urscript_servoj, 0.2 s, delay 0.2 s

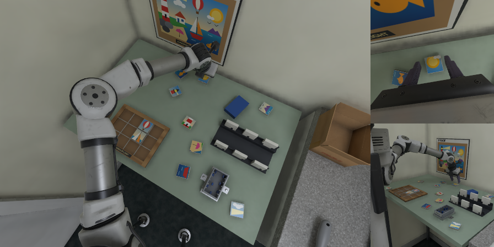R joints -34 108 116 78 81 48 -36, 941 -18 895, 43 -6 -90, -14 -99 0, 60. Torso joints 630. Base. Camera 428 -94 1561, 34 12 -93, 31 -95 -1
servoj([-0.5943, 1.8791, 2.0208, 1.3575, 1.4199, 0.8337, -0.6197])
rq_move(117)
set_torso([0.630])
set_base([0.000, 0.000, 0.0000])

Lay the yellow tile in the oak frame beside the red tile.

servoj([-0.5877, 1.8759, 2.0299, 1.3554, 1.4309, 0.8295, -0.6314])
